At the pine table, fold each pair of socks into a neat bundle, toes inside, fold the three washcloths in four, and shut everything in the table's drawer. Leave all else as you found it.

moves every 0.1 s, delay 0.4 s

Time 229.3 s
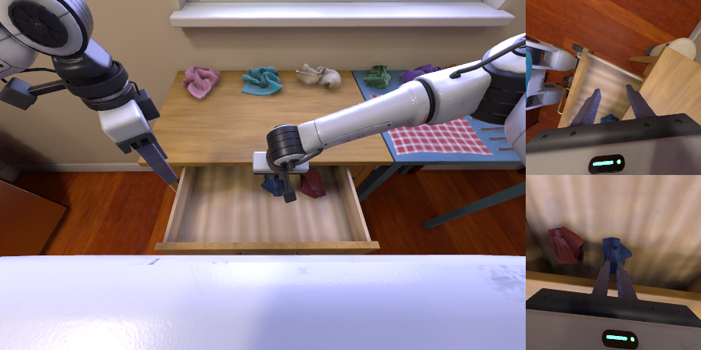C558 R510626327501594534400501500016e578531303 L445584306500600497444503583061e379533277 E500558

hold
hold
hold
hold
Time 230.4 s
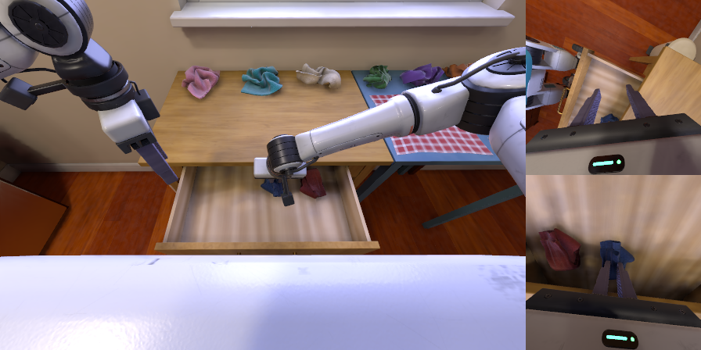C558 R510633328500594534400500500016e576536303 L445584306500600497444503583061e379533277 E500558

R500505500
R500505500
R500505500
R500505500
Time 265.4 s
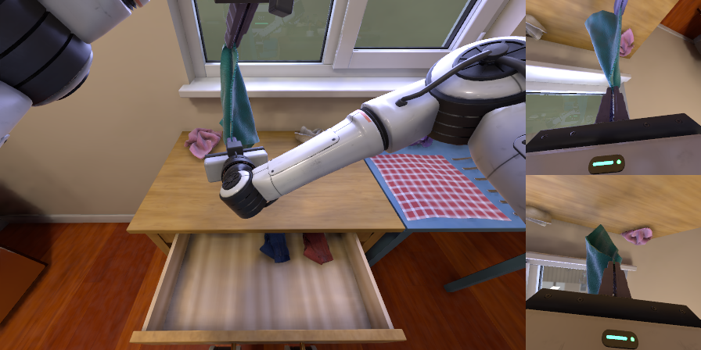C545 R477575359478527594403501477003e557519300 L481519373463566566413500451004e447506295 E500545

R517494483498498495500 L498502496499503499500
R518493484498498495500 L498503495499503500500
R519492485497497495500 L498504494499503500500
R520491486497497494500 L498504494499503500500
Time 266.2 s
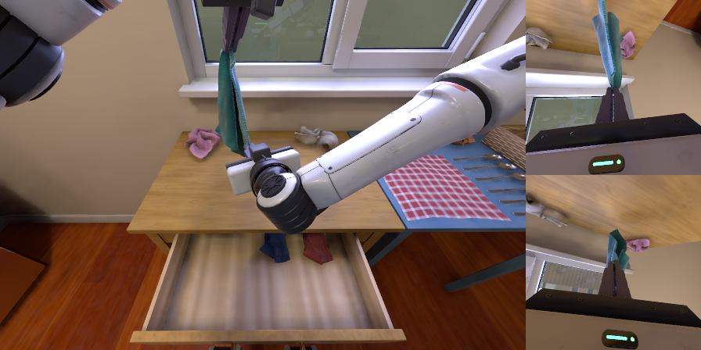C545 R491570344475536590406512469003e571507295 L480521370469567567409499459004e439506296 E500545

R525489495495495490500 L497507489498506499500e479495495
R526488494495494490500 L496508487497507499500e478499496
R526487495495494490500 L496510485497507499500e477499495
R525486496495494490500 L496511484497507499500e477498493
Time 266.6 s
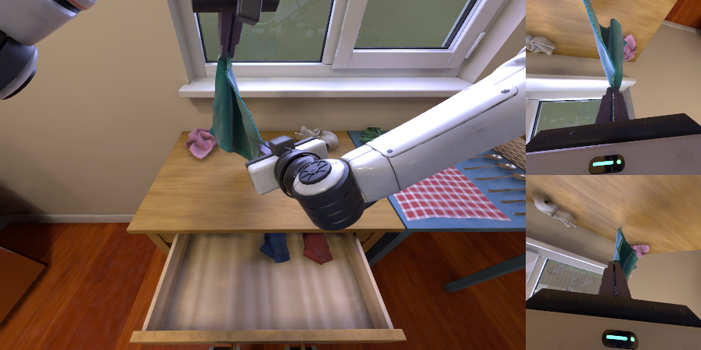C545 R501566340474542587409519464003e583500288 L478523367473569567407499464004e433505295 E500545

R524485497495495490500 L495511483497507500500e478500494
R521484497495495490500 L495510482498506500500
R518485498495495490500e515495478 L496510483498506499500
R515485500495495490500e513502487 L496511484497506499500
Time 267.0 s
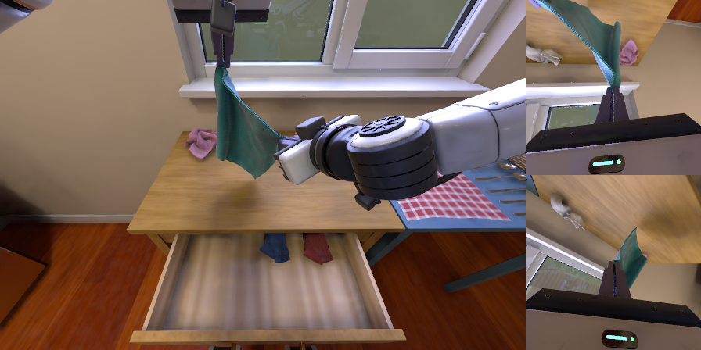C545 R512561337474552581416529455003e597492275 L477527362481571567403499474004e423504293 E500545

R513484503495495490500 L497511485497506500500
R511483504495495491500 L497510484498506500500
R510483505496495491500 L497509484498506499500
R508484507497495492500 L497508486498506499500
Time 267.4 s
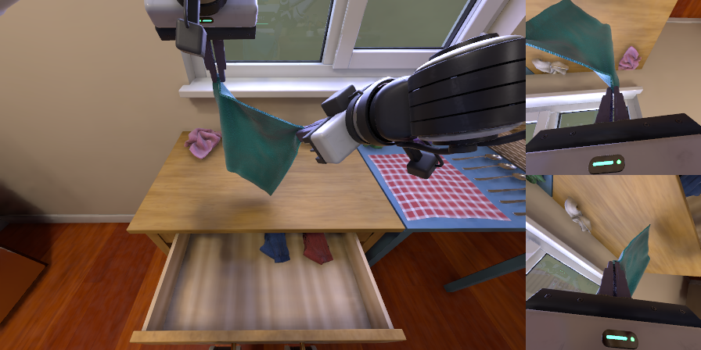C545 R522554336476562575424536446003e606488263 L475531354488573567401499484004e414505291 E500545

R507485508497496493500 L498508487498505500500
R506486507497496493500 L498508488498504500500
R504488505497497494500 L497507489498503500500
R503494503 L497504494499502500500
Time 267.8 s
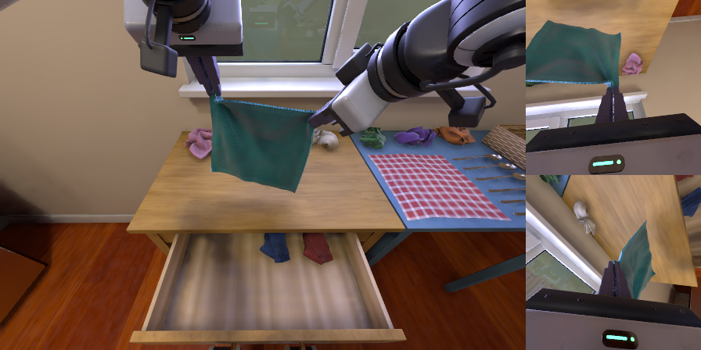C545 R527546337480570568434542437003e608487259 L473536347495575565400500493004e407509290 E500545

R502498502500500499500
hold
L498500500
hold
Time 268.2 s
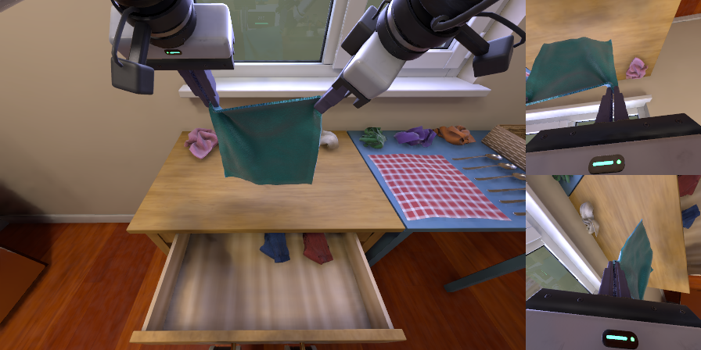C545 R529540340482575563442544431003e606486260 L473539341500577564400501499004e402511288 E500545

hold
hold
hold
hold
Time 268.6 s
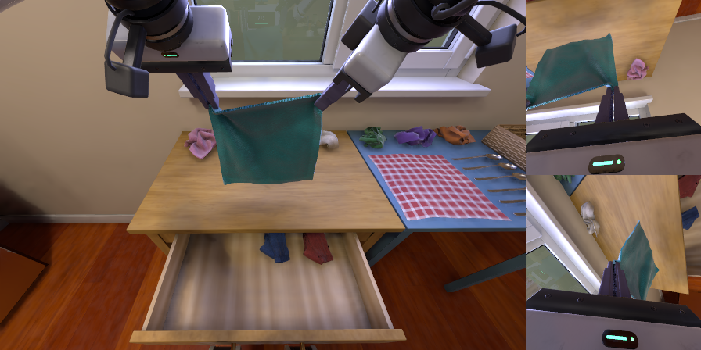C545 R529539341482576563443544431003e606486260 L473539341501577564400501500004e402511288 E500545

hold
hold
hold
hold
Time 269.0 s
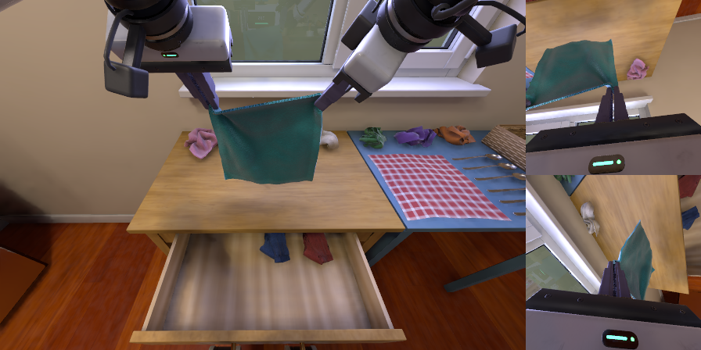C545 R529539341483576563443544431003e606486260 L473539341501577564400501500004e402511288 E500545

hold
hold
hold
hold
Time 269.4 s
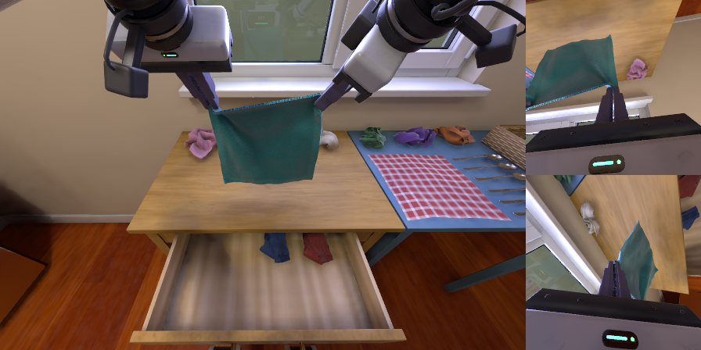C545 R529539341483576563443544431003e606486260 L473539341501577564400501500004e402511288 E500545

R502501495 L498501496
R502502489 L498501490
R502502486500501500500 L497501486
R502503486500502501500 L497502485
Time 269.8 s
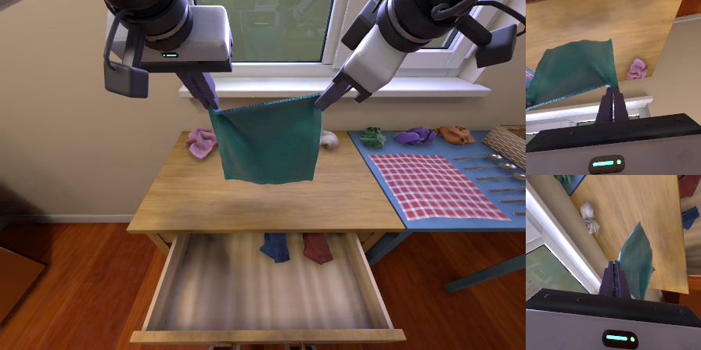C545 R529539341483576563443544431003e606486260 L473539341501577564400501500004e402511288 E500545

R502505486e508506498 L498504485e498495497
R503506485500502500500 L498505485500500502500e497490494
R503507485500502501500 L498506486e496488492
R502508485500502501500 L497507485e497492494
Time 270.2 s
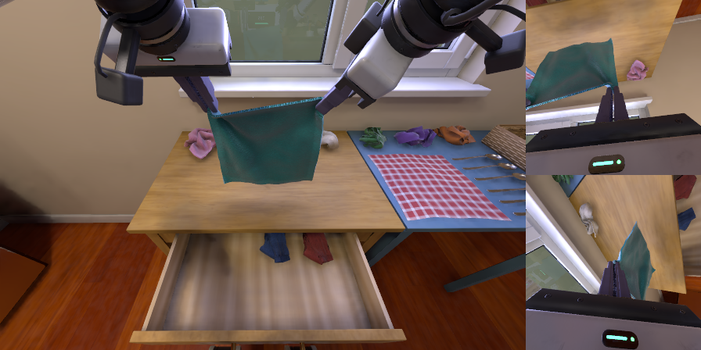C545 R529540337482576563443544431003e607486259 L473540337501577564400501500004e401511288 E500545

R502510486500502501500 L497508486
R502511487499503501500 L497510487
R502512488499503501500 L498511488499499502500
R502513490500502501500 L498512490
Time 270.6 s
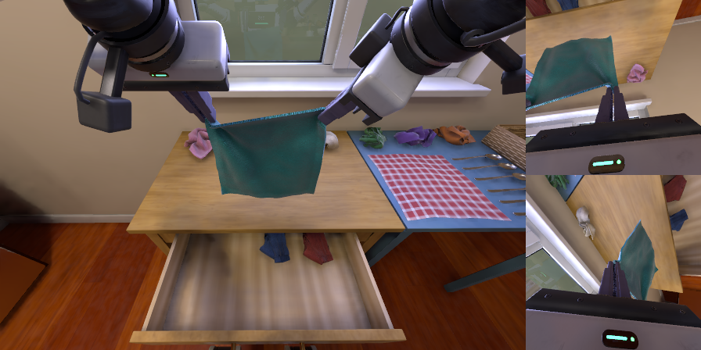C545 R529542330483575564441543432003e609487257 L473542330501577564400500501004e400508285 E500545

R502515491500502501500 L498515491
R502517493 L497517493
R502518497 L497517498
R502517503 L498516504
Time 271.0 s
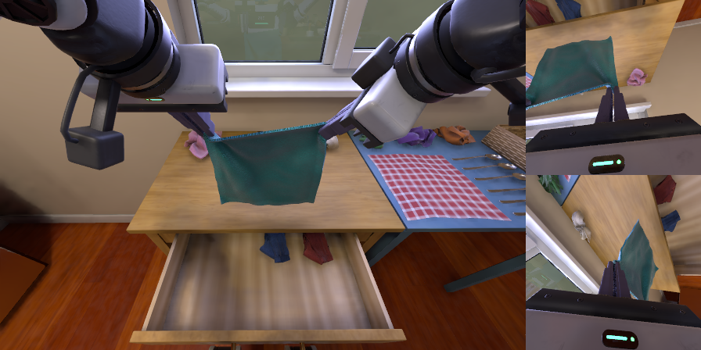C545 R529547324483575563438542433003e611488256 L473546324501577564400500501004e399508285 E500545

R502515511 L498515511
R502513517 L497513517
R502512521e495503510 L497512521
R502512522 L498512523
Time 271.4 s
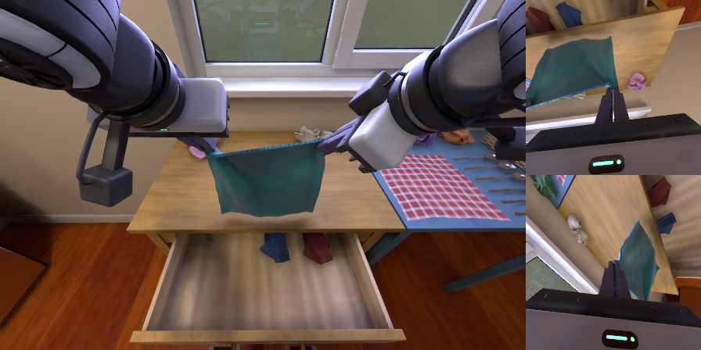C545 R529553321483575564437541434003e611489257 L473552322500577564400500500004e399510286 E500545

R502512521 L498512522
R502513519 L498512520e500506502
R502513518 L497513518e500504501
R502513517 L497514517
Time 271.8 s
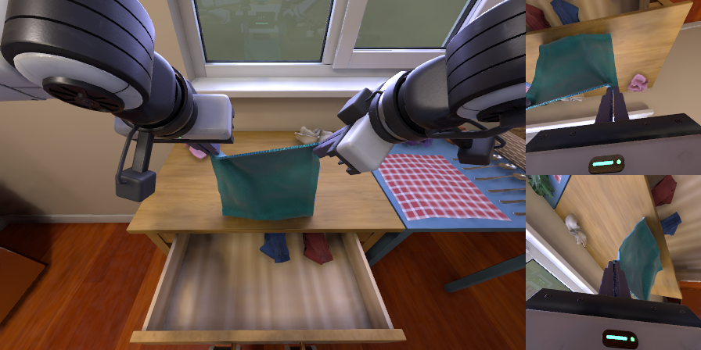C545 R529559328483576563437541434003e610491261 L473558328500577564400500500004e398515287 E500545

R502514517 L498514518
R502514517 L498514518e500513504
R502514516 L497514517e500515504
R502513516 L498513516
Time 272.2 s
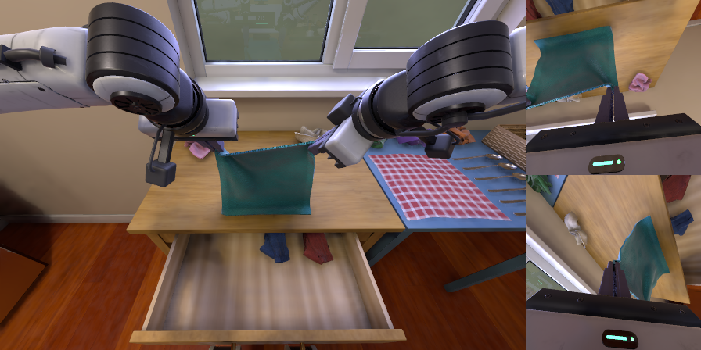C545 R529564336483576563437541434003e608493266 L473563336500577564400500500004e398518288 E500545

R502513515 L498512516
R502513514 L497512516
R502513515 L497513515
R502512514 L497513515
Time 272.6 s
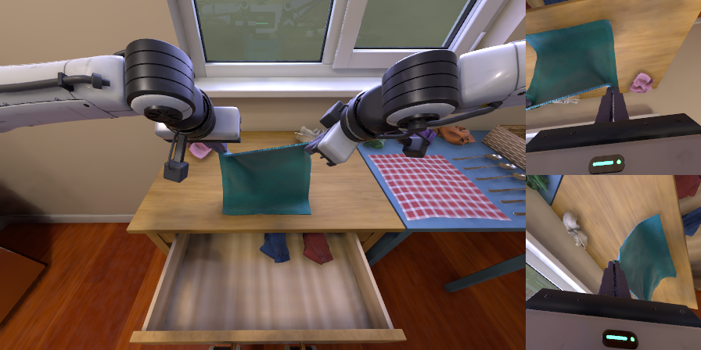C545 R529570344483575563437541434003e606496271 L473569344500577564400500500004e399523290 E500545

R502511513 L498512515
R502511513 L498511513
R502511512 L497510513
R502510511e495504506 L497510512
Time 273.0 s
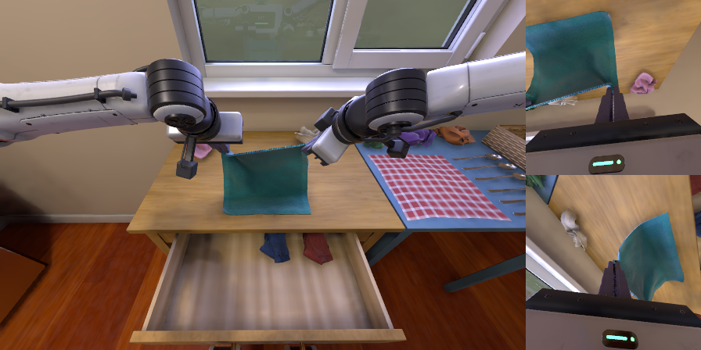C545 R529576350483575563437541434003e604499276 L473574350500577564400500500004e400527291 E500545

R502510510e495502505 L497509511
R502509509 L497509510
R502508509 L497508510
R503507507 L498507509
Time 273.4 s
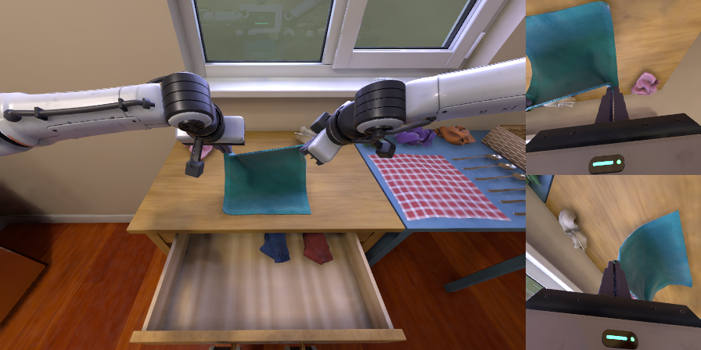C545 R529580356483575563437541434003e602502279 L473579356500577564400500500004e401529292 E500545

R503505504
L497502502
hold
R501500500
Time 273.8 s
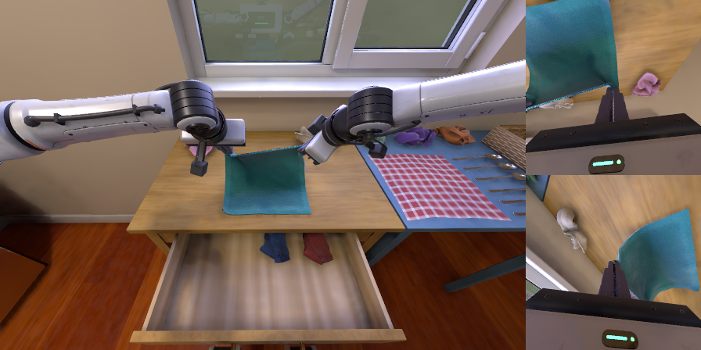C545 R529584360483575563437541434003e600503281 L473583360500577564400500500004e402531293 E500545

hold
hold
hold
R502502497 L497502498
R502503493 L497505495501499501500
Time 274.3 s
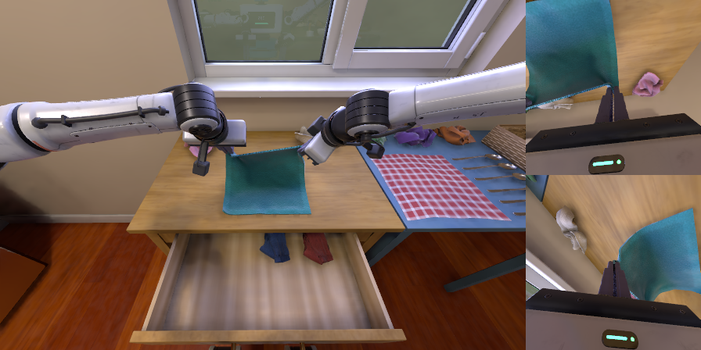C545 R529585361483575563437541434003e600504282 L473584361500577564400500500004e402532293 E500545

R502505490500501500500 L498506492
R502505490 L498507491e498499499
R502506489 L498508490
R502507487 L498508489
R501508486 L498509488
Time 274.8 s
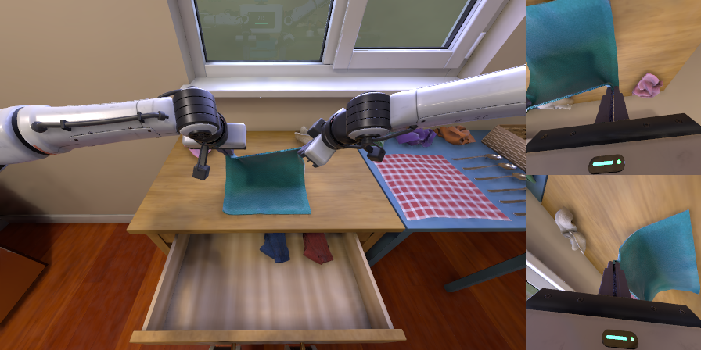C545 R529586359483575564437541434003e600504282 L473585359500577564400500500004e402532293 E500545

R501509486e508509499 L497509487
R502510485e510515500 L497509486
R502510485e510513499 L498510486
R501511484e507508499 L497511486
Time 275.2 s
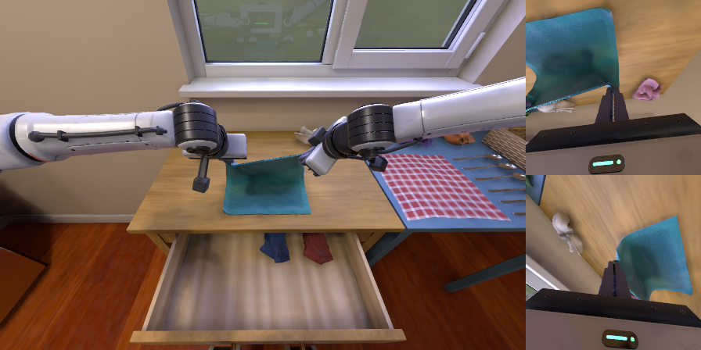C545 R529588354483575564437541434003e601505281 L473588354500576564400500500004e401533292 E500545

R501511484 L497511485
R501511485 L497511485
R502512485 L497512486
R501513485 L498513486
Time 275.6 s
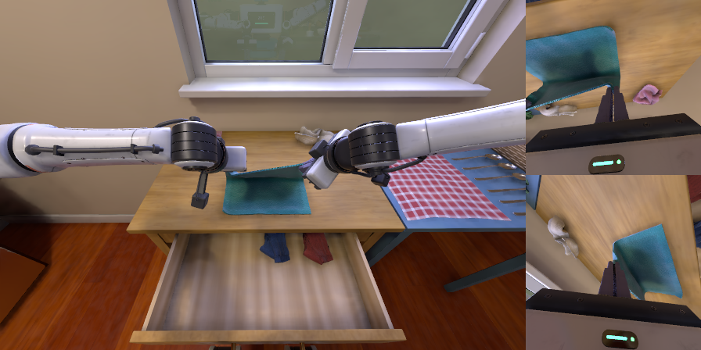C545 R529592348483575564437541434003e605510281 L474592348500576565400500500004e400535292 E500545

R501513485 L498513487
R501513486 L497514487
R502513486 L498514488
R502513487 L498513489e499505500
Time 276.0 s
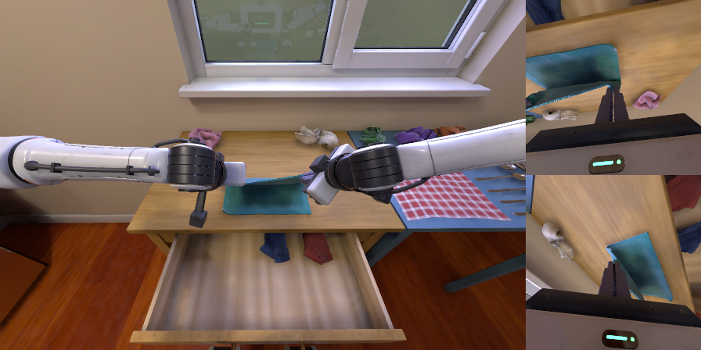C545 R529597341483575564437541434003e606513281 L473596341500576565400500500004e399538291 E500545

R502513488e503513502 L498513489e500505501
R501512490e505517501 L498513491e500505500
R501512491e504517501 L497513492e500507500
R501511492 L498512493e499507500
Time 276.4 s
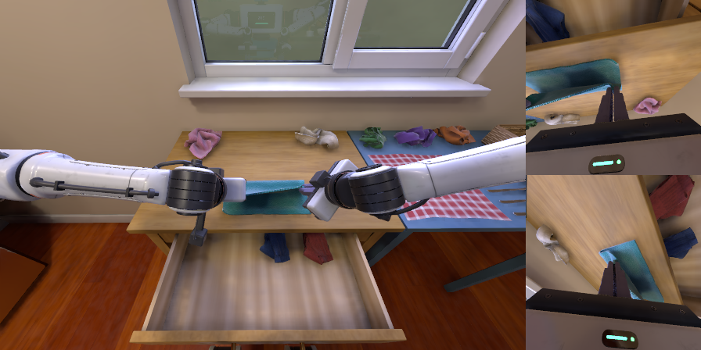C545 R529602335483575564437541434003e607517282 L473602336500576565400500500004e399541291 E500545

R501511493 L498511494e501504501
R501510494 L498510495500500501500
R501508495 L497509496
R501505496 L497506498
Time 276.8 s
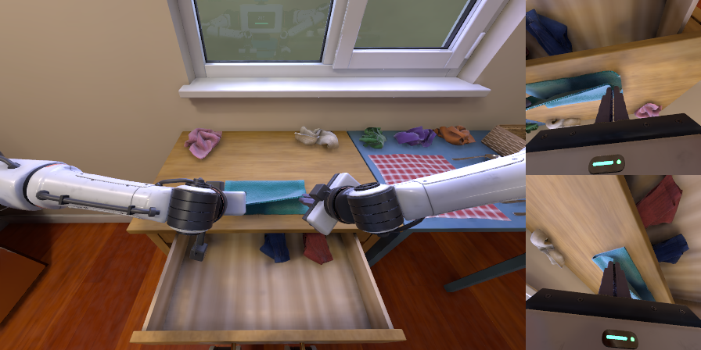C545 R529608331483575563437541434003e608523283 L473607331500576564400500500004e399544291 E500545

hold
hold
hold
R500500500500500500500 L500500500500500500500
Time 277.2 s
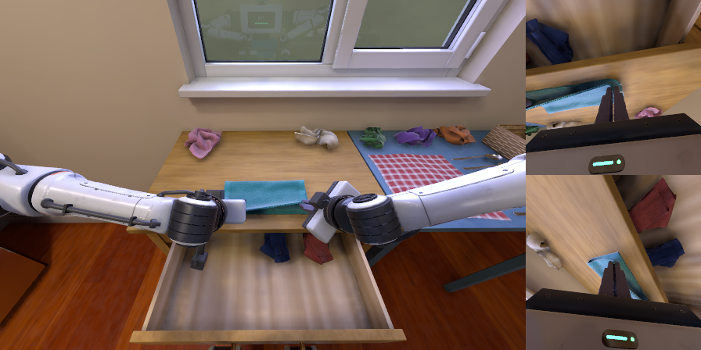C545 R529611329483575564437541434003e608526284 L473611329500576565400500500004e400546291 E500545

hold
hold
hold
R500500499500501501510 L497501501500499502510
R500500499500501501508 L496503501
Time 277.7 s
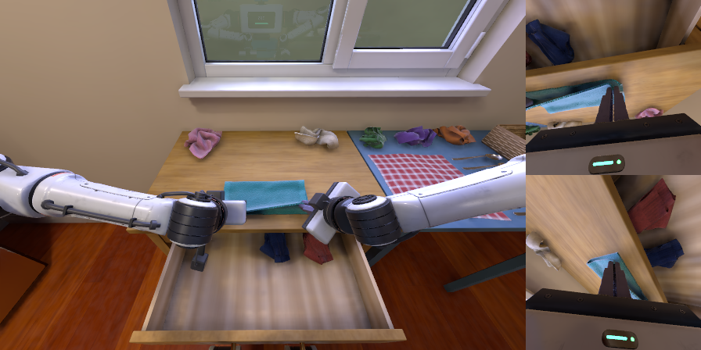C545 R529612329483575563437541434003e608527284 L474611329501576565400501501004e400546291 E500545

L496503501
R499500499500500501513 L498502501500500501506
hold
R499500499
L500501501
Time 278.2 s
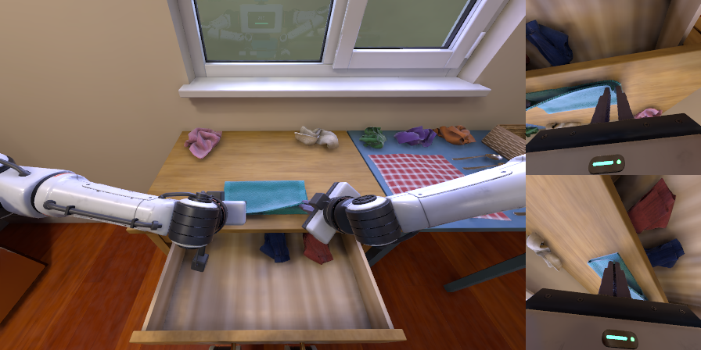C545 R529612329483575564436541435003e608527284 L473612329499576564400500500014e400547291 E500545

hold
hold
hold
hold
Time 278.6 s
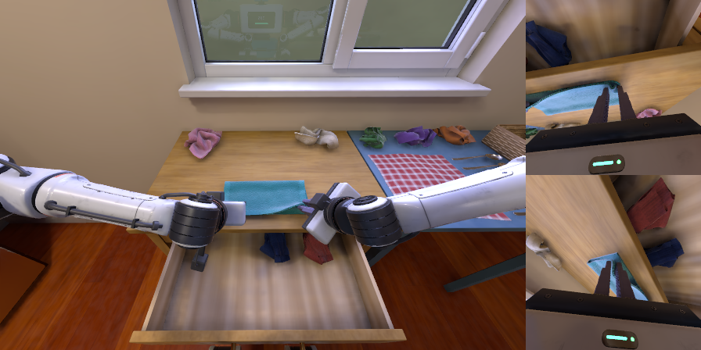C545 R529612329483575564436541435016e608527284 L473612329499576564400499500020e400547291 E500545

hold
R502497492499500500503 L500495496500500500504
R505495485499500500504 L500490493500500499510
R508493484 L500486492
R509492487499501500508 L500485493499501499500
R510490493496506501500 L499484496497501499500
R510488497493510502504 L498484498495500500500
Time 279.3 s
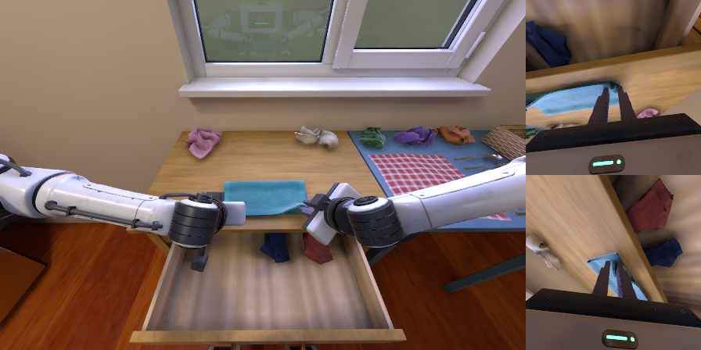C545 R529611327483576563436540434016e608527283 L473611329499576564400499500020e400547291 E500545

R510487499492513502500 L496482499494500500500
R511485500491514503503 L494482498493500500500e492483496
R510483501491513503500 L492482498493500500500
R510482501492513503504 L490482499494500501500
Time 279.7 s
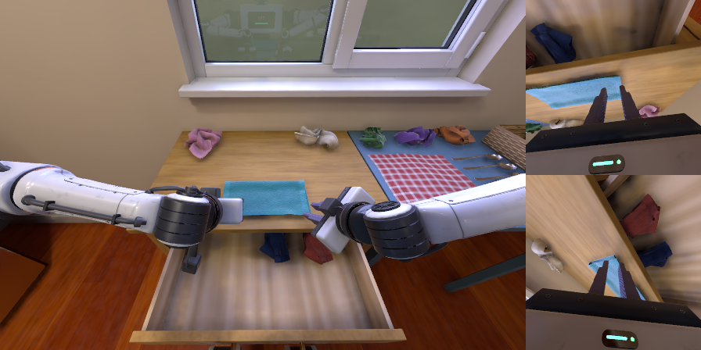C545 R533607322485577562433538436024e612524279 L472605326501578563400500501030e398543290 E500545

R509482503492513503500 L489483499494500501500
R508481504491513503503 L488484499494500500500
R507481505492511502500 L488486499494500500500
R506482506493510502500 L488488499495499500500
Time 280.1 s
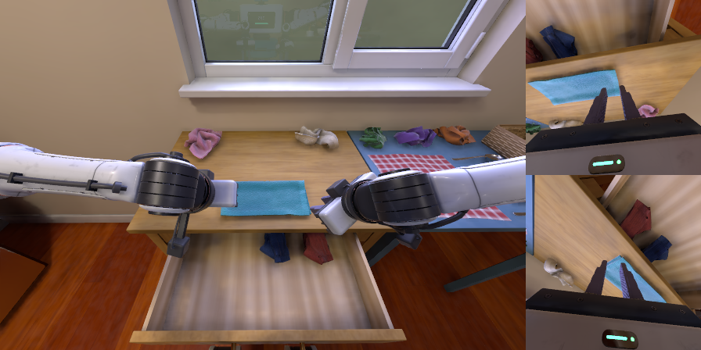C545 R538601322492584553420527446031e613519277 L470597325501584555400501501030e395537288 E500545

R505484506494509502500 L489489499496499500500
R504487505495507501500 L491491499496500500500
R502492503498504501500 L494495500
R501498501500502500503
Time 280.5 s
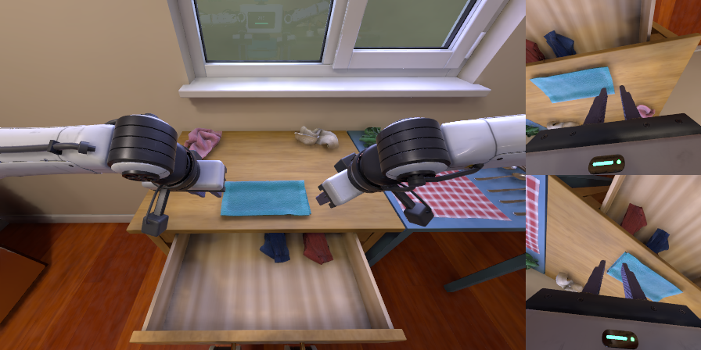C545 R542592323498590543410517460038e613514275 L465590324501588547400500501030e390533285 E500545

R500500501500500500500
hold
R500500500500500500500
R500500499500500500503
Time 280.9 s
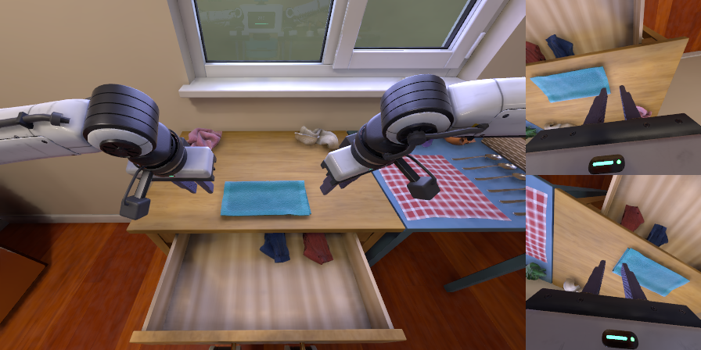C545 R543587325500593537406512468038e613511274 L461586324501591542400500501030e387531282 E500545

R500500500
hold
hold
hold
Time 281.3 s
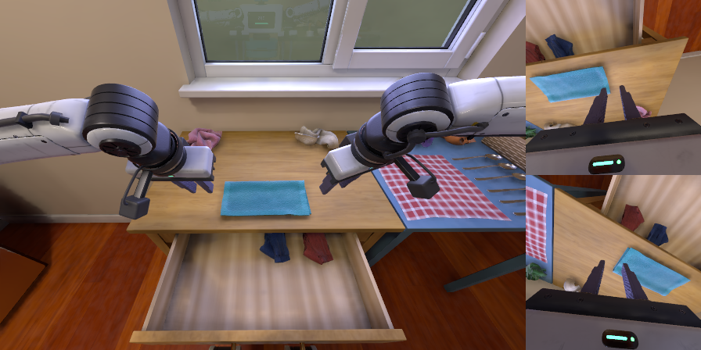C545 R543587326500593537406512469041e612511274 L461586324501591542400500500030e387531282 E500545

R501500500500501500500 L509500504497500500500
R501500500499502500500 L517501509494500500504
R502501501499502501500 L522502512492500500500
R503500500499503501500 L524503513492500500507e527495518
R504499500499503501500e501497497 L526505513491500500500
R506499501499503501500 L527506513490500500503
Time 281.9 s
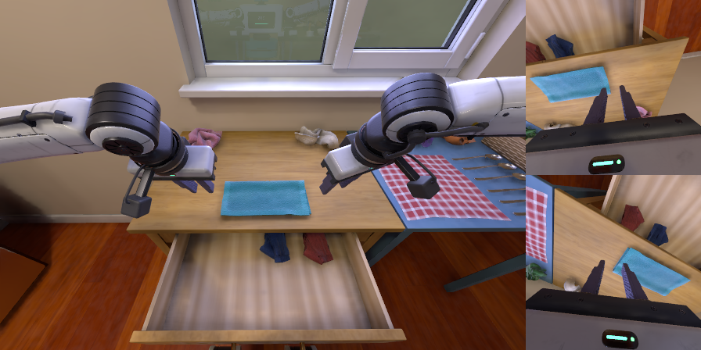C545 R543587326500593537406512469041e613511275 L463586325501591541400500500030e389531284 E500545

R508500502499503501500 L527508512489500500500
R510499502499503501500 L527509512488500500504
R511498502498504501500 L526511511488500500500
R512498502498504501500 L524512510488500500503
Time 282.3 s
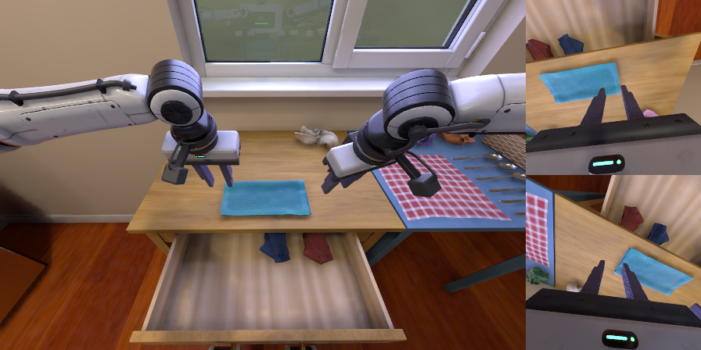C545 R544586326500594535404511473041e613511274 L473587330500596528400500500037e401529292 E500545

R513498503499504501500 L522513508488500500500
R514498503499504502500 L520514507489500500503
R514498503498504502500 L518515505490500500500
R515498504498505501500 L516516504491500500500
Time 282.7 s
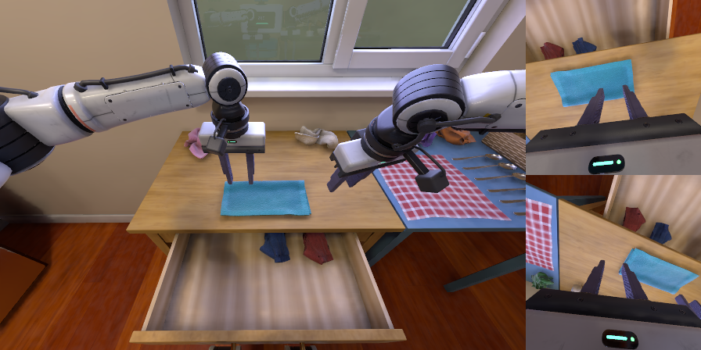C545 R549586327501594533403509478041e615512272 L485591335500600509400500500044e417531299 E500545

R518498505498508502500 L514519503495500500500
R521497506497511503500 L512523503
R516497504497510503500 L509524503
R509498503497507502500 L504523502
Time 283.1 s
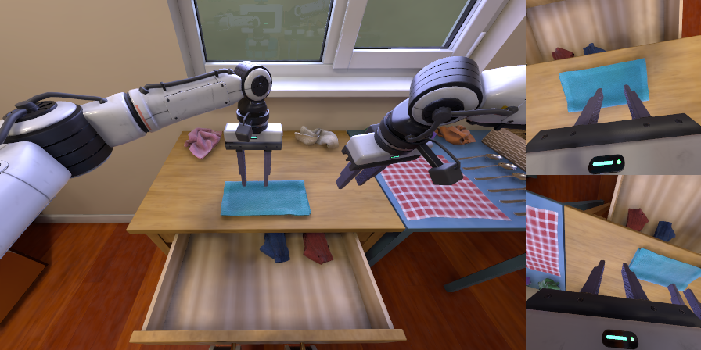C545 R555585328500595531402506483041e618513268 L494598338500600491400500501050e433535302 E500545

R504500501498504501500 L501521501
L500517501
R500500500 L500509500
hold
